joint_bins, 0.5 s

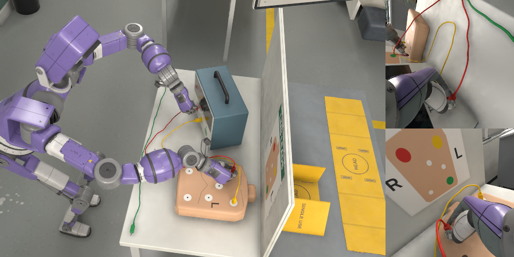R joints 110 25 -73 57 -135 44 -72, 813 -126 93, 48 63 -62, 70 -69 -16, 4, tips 11 34 124, 16 61 126, 7 45 62, -11 43 56. L joints 119 52 -90 105 59 -61 -27, 610 218 53, 46 51 -73, -35 86 38, 3, tips 14 -35 124, 16 -63 126, 7 -45 63, -10 -43 56. Torso joints 298. Base. Camera 705 -997 1353, -5 64 -77, 99 13 5

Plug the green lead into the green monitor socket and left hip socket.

128 128 128 129 127 128 129 46 130 121 128 127 135 127 128 127 135 129 126 135 128 128 128 128 128 128 128 46 129 136 128 128 122 128 128 129 135 128 131 135 128 128 128 128
